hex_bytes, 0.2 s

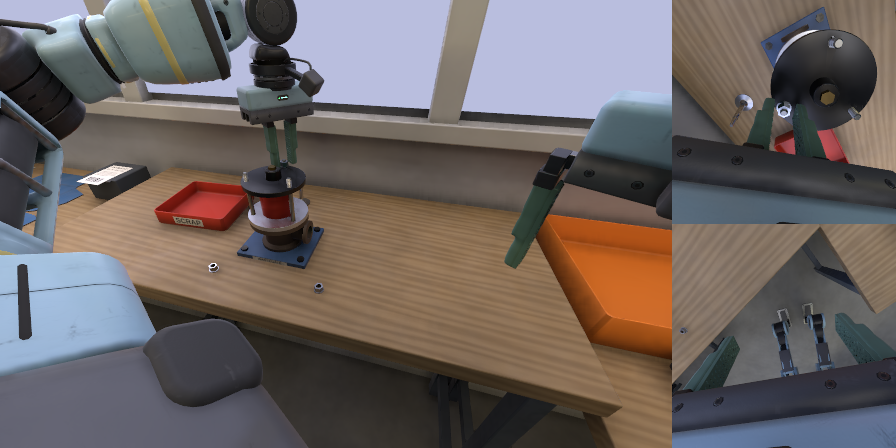R 196 150 128, 0 100 0, 70 0 -71, 110. L -96 191 474, 0 100 0, -81 0 -58, 22. Camera 357, 0 58 81, 100 0 0

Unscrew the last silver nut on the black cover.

8008008008008008000008018047FC800801D85CBE
